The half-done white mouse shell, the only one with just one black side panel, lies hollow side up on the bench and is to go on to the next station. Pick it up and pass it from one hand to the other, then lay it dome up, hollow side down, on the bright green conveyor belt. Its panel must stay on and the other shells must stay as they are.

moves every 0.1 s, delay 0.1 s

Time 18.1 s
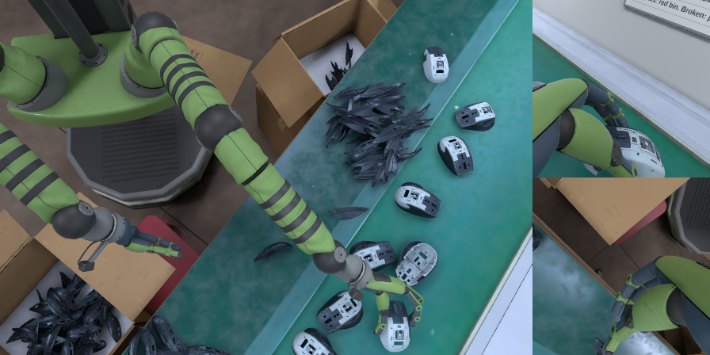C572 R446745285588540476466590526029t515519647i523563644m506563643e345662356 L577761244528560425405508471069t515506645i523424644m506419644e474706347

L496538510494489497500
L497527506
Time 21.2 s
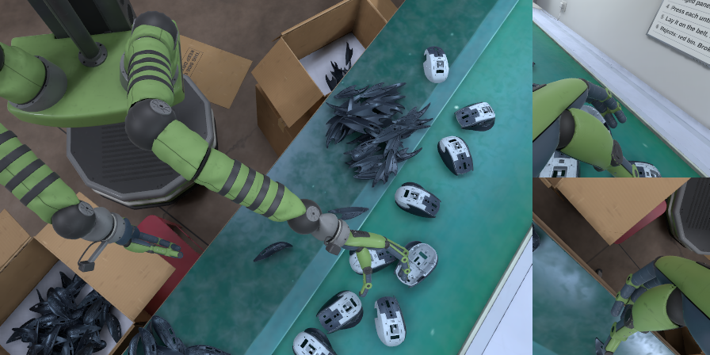C572 R446745285588540476466590526029t515519647i523563644m506563643e345662356 L567745266537555425408509461086t515509643i523409644m506408644e442690342

hold
hold
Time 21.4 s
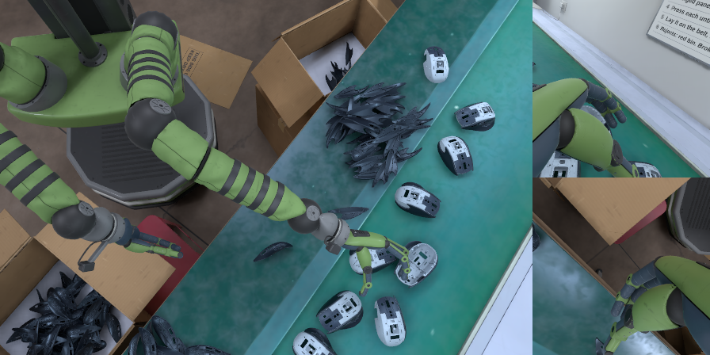C572 R446745284588540476466590526029t515519647i523563644m506563643e345662356 L567745267537555425408509461086t515509643i523409644m506408644e442689342

hold
hold
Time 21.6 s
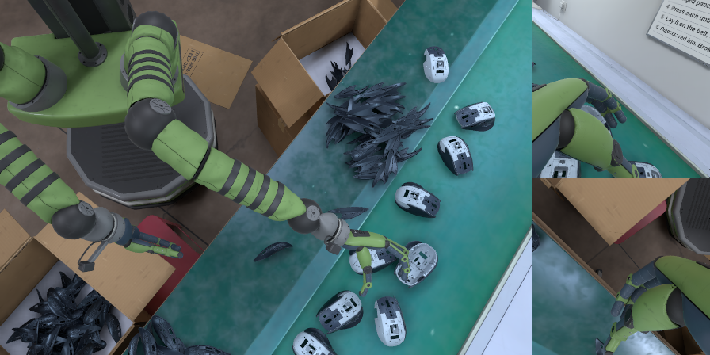C572 R446745285588540476466590526029t515519647i523563644m506563643e345662356 L567746267537555425408509461086t515509643i523409644m506408644e442689342

hold
hold
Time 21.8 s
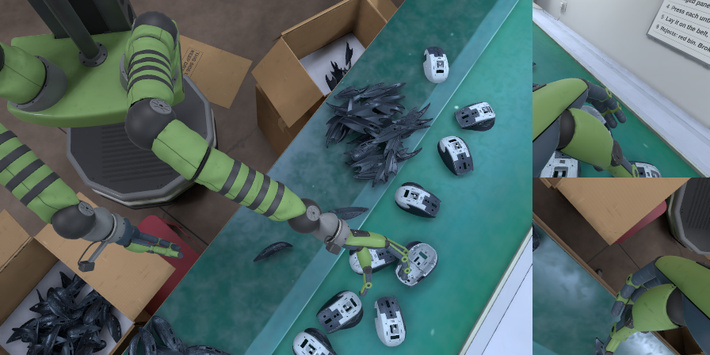C572 R446745285588540476466590526029t515519647i523563644m506563643e345662356 L567746267537555425408509461086t515509643i523409644m506408644e442689342

hold
hold
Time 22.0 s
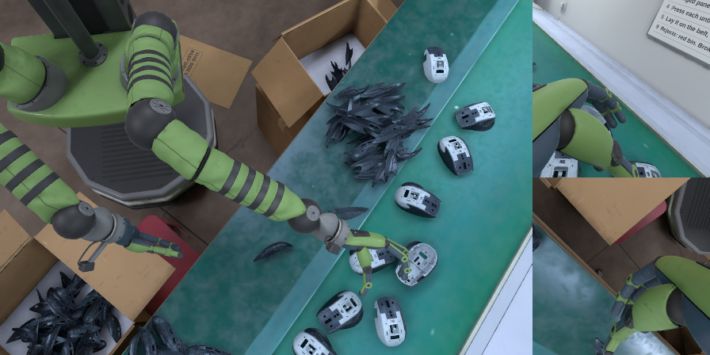C572 R446745285588540476466590526029t515519647i523563644m506563643e345662356 L567746267537555425408509461086t515509643i523409644m506408644e442689342

done
